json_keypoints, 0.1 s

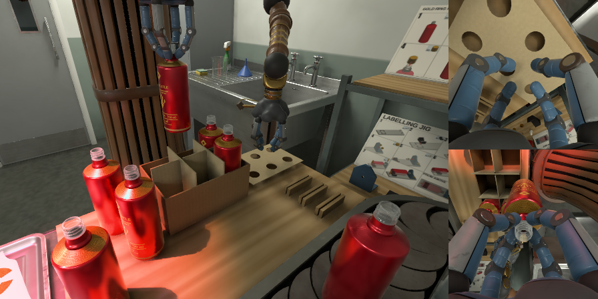R 384 -15 441, 1 0 -100, -74 67 0, 19, tips 0 -19 179, 20 0 178, 0 20 178, -19 -1 178. L 457 305 107, 0 0 -100, -100 -6 0, 42, tips 0 30 179, 30 0 179, 0 -31 179, -31 0 179. Base. Camera 1022 -260 519, -73 48 -49, 54 84 1
{"right": {"points": [383.5, -15.2, 561.5, 398.7, -28.0, 441.5, 369.5, -1.9, 441.4], "thumb": [0.0, -18.8, 178.5], "index": [20.0, 0.0, 178.4], "middle": [0.2, 19.9, 178.2], "ring": [-19.0, -0.7, 178.3]}, "left": {"points": [456.5, 305.5, 227.3, 426.0, 303.4, 107.2, 487.8, 306.9, 107.4], "thumb": [0.0, 30.5, 178.8], "index": [30.2, 0.4, 178.5], "middle": [-0.5, -31.0, 179.2], "ring": [-30.9, 0.3, 178.8]}, "base": [0.0, 0.0, 0.000]}

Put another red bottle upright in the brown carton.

{"right": {"points": [377.7, -16.2, 537.0, 387.0, -24.1, 417.0, 368.8, -7.8, 417.0], "thumb": [0.0, 8.0, 160.6], "index": [-17.0, -2.8, 150.5], "middle": [-0.7, -16.8, 151.5], "ring": [16.9, 0.5, 152.4]}, "left": {"points": [456.8, 305.5, 227.0, 426.3, 303.5, 107.0, 488.1, 307.0, 107.1], "thumb": [0.0, 30.0, 178.7], "index": [30.3, 0.4, 178.5], "middle": [-0.5, -30.9, 179.2], "ring": [-30.8, 0.3, 178.8]}, "base": [0.1, 0.2, 0.000]}
